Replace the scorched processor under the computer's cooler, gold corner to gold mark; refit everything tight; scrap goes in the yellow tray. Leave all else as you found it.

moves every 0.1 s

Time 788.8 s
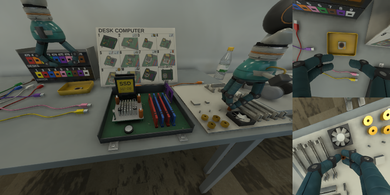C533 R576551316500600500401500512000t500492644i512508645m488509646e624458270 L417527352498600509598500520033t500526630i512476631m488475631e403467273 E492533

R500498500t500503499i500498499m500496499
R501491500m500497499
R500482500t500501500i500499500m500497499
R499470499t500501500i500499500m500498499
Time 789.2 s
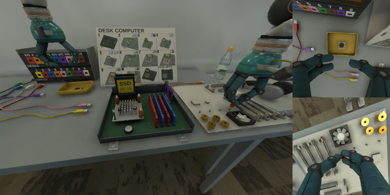C533 R576545315500600500401500512001t500491645i512508646m488509646e625457269 L417527352498600509598500520033t500526630i512476631m488475631e403467273 E492533

R495462499t500501500i500501500m500499500
R482467497t500500499
R466478494t500499500
R453489492m500499499e480497523
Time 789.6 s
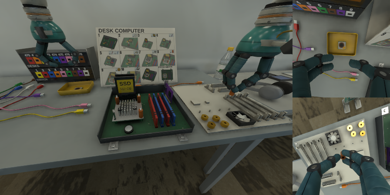C533 R566533314500600500401500512003t500490645i512509646m488510647e624452269 L417527352498600508598500520033t500526630i512476631m488475631e403467273 E492533

R446496492t500501500i500499500m500498499
R443499491t500503499i500498500
R443501490t500502499i500499500
R442500490500500501500
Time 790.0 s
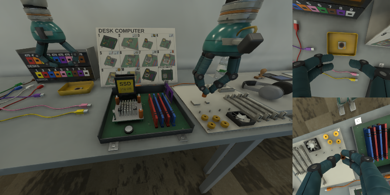C533 R545533310500600500401500512002t500490645i512508646m488509646e611454282 L417527352498600508598500520033t500526630i512476631m488475631e404467273 E492533

R443500490e459505528
R444500491t500501500e455503526
R443500491
R443500490
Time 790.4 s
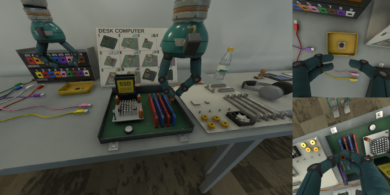C533 R517533306500600500401500512002t500490645i512508646m488509646e591457294 L417527352498600508598500520033t500526630i512476631m488475631e404467273 E492533

R444500490m500499500
R444500491t500501500
R444500491i500501500e447502509
R446500491m500499500
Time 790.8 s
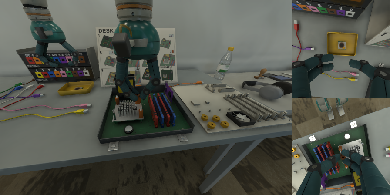C533 R493533302500600500401500512002t500490645i512509646m488510647e569459300 L417527352498600508598500520033t500526630i512476631m488475631e404467273 E492533

R452500491
R466502493
R479503496t500499500
R490502499
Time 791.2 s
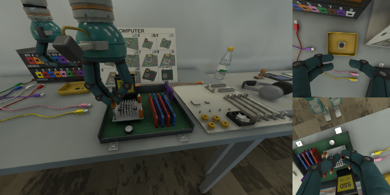C533 R480534299500600500401500512003t500490645i512509646m488510647e553461300 L417527352498600509598500520033t500526630i512476631m488475631e404467273 E492533

hold
Rm500500499
hold
R500501500
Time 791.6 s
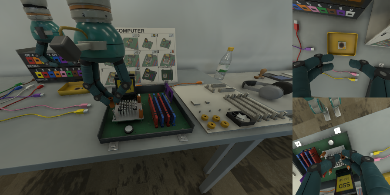C533 R479534299500600500401500512003t500489645i512509646m488510646e553461300 L417527352498600509598500520033t500526630i512476631m488475631e403467273 E492533

R500505500t500502500i500499500m500499500
R500509500t500503499m500498500
R500509500
R500507500i500498499
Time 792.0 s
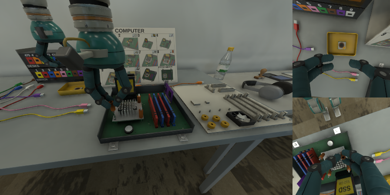C533 R479537299500600500401500512002t500491645i512509646m488509646e552463300 L417527352498600508598500520033t500526630i512476631m488475631e403467273 E492533

R500504500i500499500
R500502500t500501500
Rm500499500
Rt500501500
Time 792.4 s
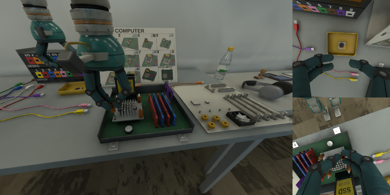C533 R479538299500600500401500512002t500490645i512509646m488510647e552463300 L417527352498600509598500520033t500526630i512476631m488475631e403467273 E492533

R500501500t500500499
R501505500t500500499
R501510500i500501500
R500513500t500500501
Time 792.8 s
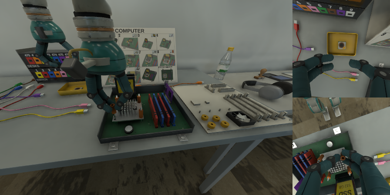C533 R479541299500600500401500512003t500490645i512509646m488509647e552464300 L417527352498600509598500520033t500526630i512476631m488475631e403467273 E492533

R500514501
R500512501
R500509500t500501500i500499500
R500505500
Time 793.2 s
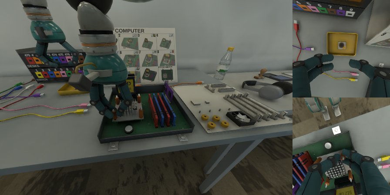C533 R479545299500600500401500512003t500490646i512510646m488509647e552468300 L417527352498600509598500520033t500526630i512476631m488475631e403467273 E492533

hold
hold
hold
Rt500498500i500502500m500502500
Rt500493500i500506500m500507500
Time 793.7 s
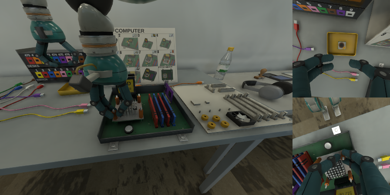C533 R479545299500600500401500512004t500489646i512510647m488509647e552468300 L417527352498600509598500520033t500526630i512476631m488475631e403467273 E492533

Rt500491500i500509500m500510500
Rt500492500i500509500m500509500
Rm500505500
Ri500502500
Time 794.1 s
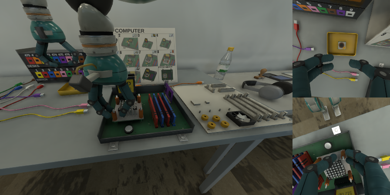C533 R479545300500600500401500512022t500480646i512519646m488519647e552468300 L417527352498600509598500520033t500526630i512476631m488475631e403467273 E492533

hold
R499500500
hold
R499500500
R499500500
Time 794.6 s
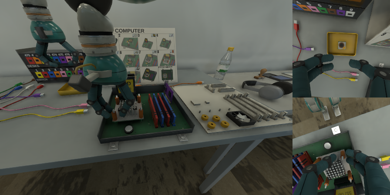C533 R479545300500600500401500512023t500479646i512519646m488519647e551468300 L417527352498600509598500520033t500526630i512476631m488475631e403467273 E492533

R498500500
hold
R500499500
R500492500e500492500
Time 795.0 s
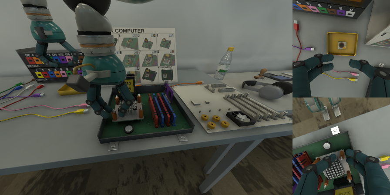C533 R478545299500600500401500512023t500479646i512519646m488519647e551468300 L417527352498600509598500520033t500526630i512476631m488475631e403467273 E492533

R501483500e502486500
R508475501
R518473501i500501500
R534481503500498500500
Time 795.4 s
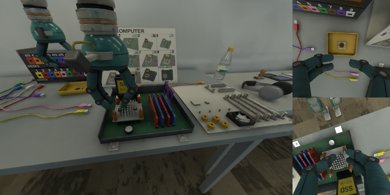C533 R482536300500600500401500512023t500479646i512519646m488519647e556462300 L417528352498600509598500520033t500526630i512476631m488475631e404467273 E492533

R547492504500495500500
R555499505500494500500
R556500505499494500500e553493493
R555500505499494499500
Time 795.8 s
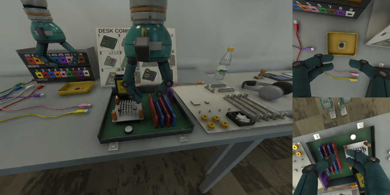C533 R501534301499600500400499506024t500479646i512520647m488520647e577459298 L417527352498600509598500520033t500526630i512476631m488475631e403467273 E492533

R556501505500494499500
R557500505500495499500
R556500505500495499500
R556500505500495500500
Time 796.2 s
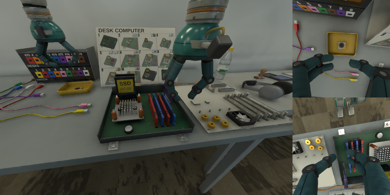C533 R528534304500600500400500496024t500479646i512520647m488520647e599456290 L417527352498600509598500520033t500526630i512476631m488475631e403467273 E492533

R555501505500494500500e543491470
R553506504499494499500e537492471
R548512504499495499500
R536525503500497499500
